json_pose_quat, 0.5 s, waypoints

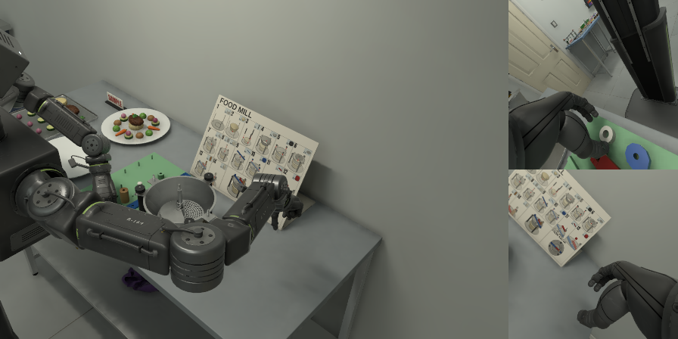R 534 -419 212, 0 0 -100, 100 9 0, 40, tips 13 13 104, 20 65 105, 5 66 105, -8 34 55, -18 33 50. L 326 101 52, -1 0 -100, 49 87 -1, 41, tips 12 -12 105, 20 -66 106, 5 -66 105, -8 -34 55, -18 -32 50. Base. Camera -224 -929 1063, 62 50 -60, 66 -75 5
{"right": {"position": [0.534, -0.419, 0.212], "rotation": [0.002, -0.675, -0.738, -0.001], "gripper": 0.040, "thumb": [0.013, 0.013, 0.104], "index": [0.020, 0.065, 0.105], "middle": [0.005, 0.066, 0.105], "ring": [-0.008, 0.034, 0.055], "little": [-0.018, 0.033, 0.050]}, "left": {"position": [0.326, 0.101, 0.052], "rotation": [0.003, -0.256, -0.967, 0.003], "gripper": 0.041, "thumb": [0.012, -0.012, 0.105], "index": [0.020, -0.066, 0.106], "middle": [0.005, -0.066, 0.105], "ring": [-0.008, -0.034, 0.055], "little": [-0.018, -0.032, 0.050]}, "base": [0.000, 0.000, 0.000]}

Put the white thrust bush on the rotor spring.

{"right": {"position": [0.534, -0.418, 0.212], "ring": [-0.008, 0.034, 0.056]}, "left": {"position": [0.326, 0.101, 0.021], "rotation": [0.000, -0.260, -0.966, -0.002], "little": [-0.018, -0.033, 0.049]}}
